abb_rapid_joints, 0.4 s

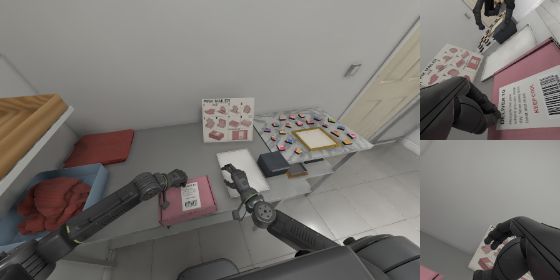R joints -18 42 -29 125 111 27 -69, 427 -147 995, 70 37 -61, 67 -5 74, 40, tips 12 13 104, 20 66 105, 5 66 105, -8 34 56, -18 33 50. L joints 35 40 -65 111 39 -46 4, 454 37 935, 17 -8 -98, -50 85 -15, 0, tips 11 -38 103, 19 -39 105, 4 -42 106, -11 -38 102, -23 -40 92. Torso joints 848. Base. Camera 132 -18 1521, 69 -15 -71, -21 -98 0
T_ROB_R: MoveAbsJ [-18.1,41.9,-28.8,124.9,110.7,27.3,-68.9], vmax, fine, tool0;
T_ROB_R: g_MoveTo 40.2;
T_ROB_R: Set_thumb [12.4,12.9,104.2];
T_ROB_R: Set_index [20.1,65.6,105.3];
T_ROB_R: Set_middle [5.0,65.9,105.3];
T_ROB_R: Set_ring [-8.0,33.7,55.5];
T_ROB_R: Set_little [-17.6,33.2,50.3];
T_ROB_L: MoveAbsJ [35.4,39.6,-64.6,111.1,39.4,-45.6,4.1], vmax, fine, tool0;
T_ROB_L: g_MoveTo 0.0;
T_ROB_L: Set_thumb [10.7,-37.9,102.9];
T_ROB_L: Set_index [18.6,-39.4,104.7];
T_ROB_L: Set_middle [3.8,-42.2,106.2];
T_ROB_L: Set_ring [-10.7,-38.0,102.1];
T_ROB_L: Set_little [-23.2,-40.3,91.9];
Set_torso [848.3];
Set_base [0.0,0.0,0.0];

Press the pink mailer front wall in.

T_ROB_R: MoveAbsJ [-18.2,41.9,-28.8,124.9,110.6,27.4,-68.8], vmax, fine, tool0;
T_ROB_R: g_MoveTo 40.5;
T_ROB_R: Set_thumb [12.5,12.7,104.2];
T_ROB_R: Set_index [20.1,66.0,105.3];
T_ROB_R: Set_middle [5.0,66.0,105.3];
T_ROB_R: Set_ring [-8.1,33.8,54.6];
T_ROB_R: Set_little [-17.4,33.2,50.4];
T_ROB_L: MoveAbsJ [36.4,53.4,-60.3,116.2,50.4,-40.5,0.6], vmax, fine, tool0;
T_ROB_L: g_MoveTo 8.8;
T_ROB_L: Set_thumb [12.6,-29.6,105.0];
T_ROB_L: Set_index [18.0,-48.8,105.9];
T_ROB_L: Set_middle [3.5,-48.6,105.8];
T_ROB_L: Set_ring [-10.7,-49.2,102.0];
T_ROB_L: Set_little [-23.1,-49.1,91.9];
Set_base [0.2,0.0,0.0];
